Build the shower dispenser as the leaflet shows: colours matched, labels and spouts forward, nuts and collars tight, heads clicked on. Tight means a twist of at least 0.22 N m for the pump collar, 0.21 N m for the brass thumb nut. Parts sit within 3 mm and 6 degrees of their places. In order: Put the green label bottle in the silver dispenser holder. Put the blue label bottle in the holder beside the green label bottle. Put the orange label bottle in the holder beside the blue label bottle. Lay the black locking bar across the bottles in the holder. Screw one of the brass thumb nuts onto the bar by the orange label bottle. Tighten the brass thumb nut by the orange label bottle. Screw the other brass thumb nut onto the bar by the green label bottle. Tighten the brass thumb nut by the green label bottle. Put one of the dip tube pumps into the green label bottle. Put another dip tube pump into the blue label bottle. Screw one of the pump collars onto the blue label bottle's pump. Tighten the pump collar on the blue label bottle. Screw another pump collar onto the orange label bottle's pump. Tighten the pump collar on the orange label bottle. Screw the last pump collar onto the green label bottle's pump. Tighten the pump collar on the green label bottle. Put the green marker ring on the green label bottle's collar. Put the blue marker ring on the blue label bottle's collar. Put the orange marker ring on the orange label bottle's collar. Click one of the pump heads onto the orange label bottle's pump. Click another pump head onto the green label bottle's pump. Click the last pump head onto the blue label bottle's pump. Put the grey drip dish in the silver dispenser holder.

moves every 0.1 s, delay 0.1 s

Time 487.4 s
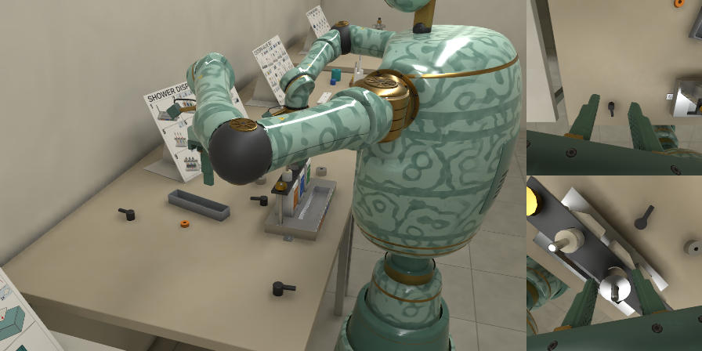C527 R522649559500600500428500570047e559574618 L476621478500600500550500586039e493574409

R501500499500444500500
R501499500500444500500
R501499500500444500500
R500500500500445500500
R500500500501445500500
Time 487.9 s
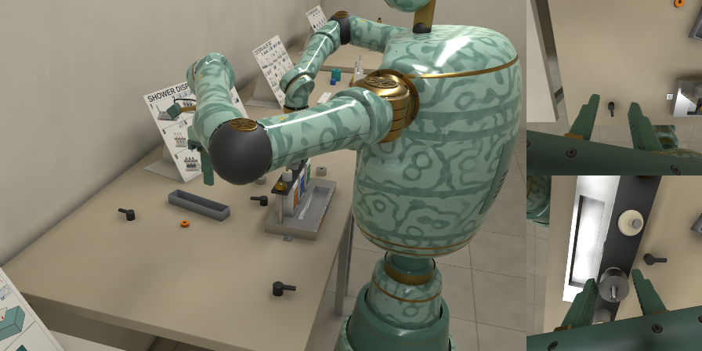C527 R522649559500600500404500473047e557567616 L476621478500600500550500586039e493574409

R501499500500445500500
R501499500500444500500
R501500500500448500460
R500500500500467500460
R500500500500493500460
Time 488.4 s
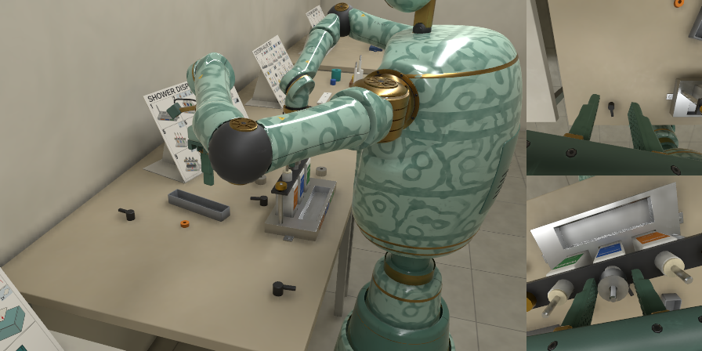C527 R522649559500600500473500404043e556561614 L476621478500600500550500586039e493574409

R499499499500521500490
R499499499500543500490
R499499499500553500490e502514506
R500499499500555500500
R500499499500556500500
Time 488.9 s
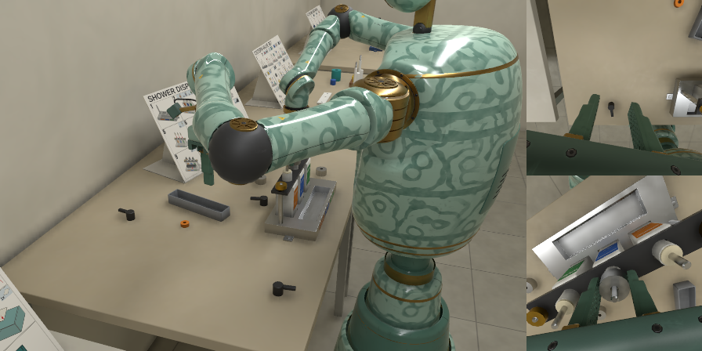C527 R522649559501600500436500423035e557564615 L476621478500600500550500586039e493574409

R500499499500556500500
R500499499499554500500
R500499499499554500500
R500499500499554500500
R500499500500554500500
